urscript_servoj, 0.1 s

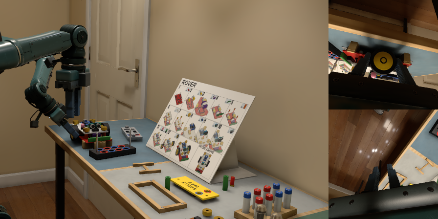R joints 104 101 -91 127 -85 102 72, 281 -424 216, 0 -1 -100, 71 71 0, 21. L joints 84 5 -118 113 -145 86 123, 404 -17 44, 65 0 -76, -1 100 0, 60. Torso joints 396. Base. Camera -58 -1534 471, 48 85 -20, 87 -48 5
servoj([1.8120, 1.7694, -1.5846, 2.2246, -1.4779, 1.7761, 1.2514]) # right
rq_move(207) # right
servoj([1.4612, 0.0922, -2.0663, 1.9706, -2.5337, 1.5049, 2.1409]) # left
rq_move(116) # left
set_torso([0.396])
set_base([0.000, 0.000, 0.0000])

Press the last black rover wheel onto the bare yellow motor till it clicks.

servoj([1.4618, 0.0947, -2.0660, 1.9674, -2.5348, 1.5013, 2.1378]) # left
rq_move(84) # left
